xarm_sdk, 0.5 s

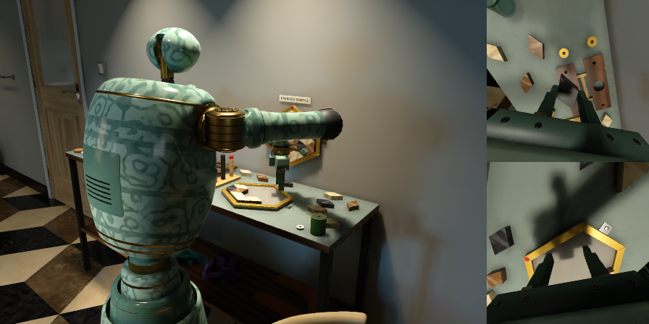R 516 -133 817, 0 1 -100, -74 -67 0, 56. L 554 383 906, 1 0 -100, 85 -52 1, 37. Base. Camera -585 -864 1305, 74 61 -29, 64 -77 0
right.set_servo_cartesian([516.0, -132.6, 817.4, -179.9, 0.3, -47.8])
right.set_gripper_position(435)
left.set_servo_cartesian([553.9, 382.8, 905.6, 179.6, -0.4, 58.4])
left.set_gripper_position(289)
base.move(0.0, 0.0, 0.0)

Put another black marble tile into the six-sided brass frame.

right.set_servo_cartesian([548.1, -220.0, 818.6, -179.9, 0.2, -40.8])
left.set_servo_cartesian([519.9, 263.0, 921.3, 180.0, 0.0, 44.7])
left.set_gripper_position(226)
